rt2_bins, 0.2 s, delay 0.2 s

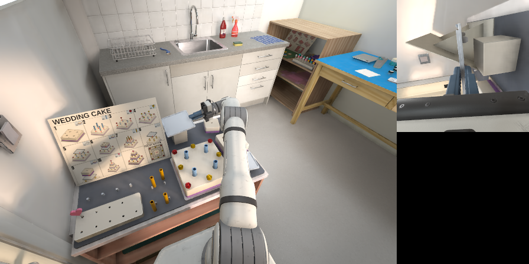R 712 -111 146, -2 99 -16, 0 -16 -99, 7. Base. Camera 1 120 744, 68 -26 -69, -36 -93 0

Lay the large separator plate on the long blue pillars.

0 100 124 137 129 128 128 255 128 128 128
